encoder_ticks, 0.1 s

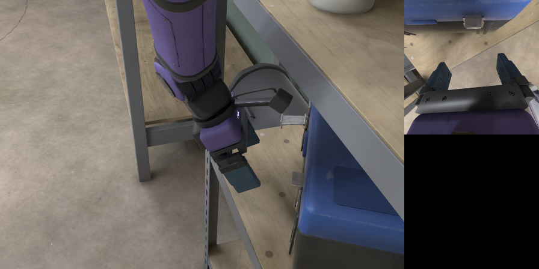R joints 8 82 37 91 61 -49 123, 894 89 692, 45 -20 -87, -34 -94 4, 94. Camera 696 -379 1170, 20 74 -64, 97 -25 0
2137,2981,2466,3085,2743,1489,3450,94

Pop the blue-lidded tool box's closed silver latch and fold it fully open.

2136,2987,2468,3069,2703,1432,3526,94
